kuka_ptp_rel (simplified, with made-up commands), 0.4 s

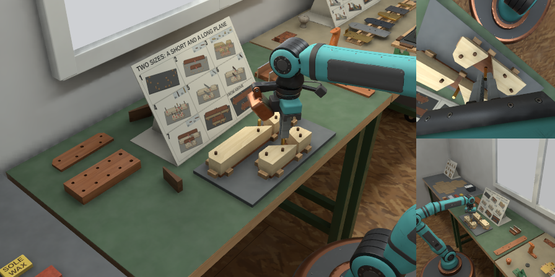R joints 24 -26 124 0 83 -44, 365 -134 941, -1 0 -100, -34 94 0, 9. Base. Camera 340 978 1730, 17 -79 -60, -98 -20 -1

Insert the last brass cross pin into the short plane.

PTP_REL {A1 0.05, A2 0.08, A3 0.98, A4 0.00, A5 -1.06, A6 -0.05}
GRIP(0.0)
